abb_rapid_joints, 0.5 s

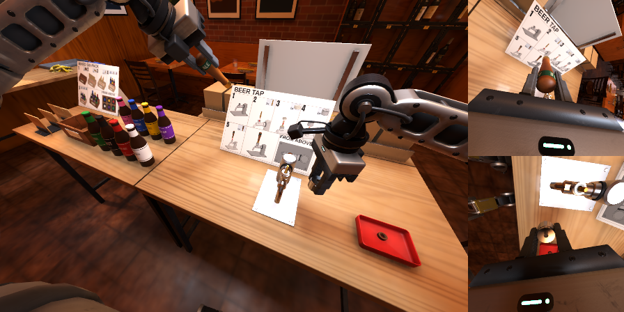R joints 86 36 -79 109 -90 99 -27, 404 -116 192, 0 0 -100, 99 17 0, 33. L joints 103 57 -72 105 -93 71 62, 532 193 405, 66 -36 -67, 0 -88 47, 30. Torso joints 435. Base. Camera 121 21 495, 72 19 -67, 25 -97 0
T_ROB_R: MoveAbsJ [85.8,36.2,-78.9,109.3,-90.2,99.2,-26.8], vmax, fine, tool0;
T_ROB_R: g_MoveTo 32.5;
T_ROB_L: MoveAbsJ [102.9,56.6,-72.1,104.5,-93.4,70.9,62.4], vmax, fine, tool0;
T_ROB_L: g_MoveTo 30.2;
Set_torso [435.0];
Set_base [0.0,0.0,0.0];

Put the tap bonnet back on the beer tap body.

T_ROB_R: MoveAbsJ [87.4,20.9,-80.6,87.4,-92.9,98.2,-48.9], vmax, fine, tool0;
T_ROB_R: g_MoveTo 22.6;
T_ROB_L: MoveAbsJ [102.9,56.7,-72.0,104.6,-93.4,70.9,62.4], vmax, fine, tool0;
T_ROB_L: g_MoveTo 0.0;
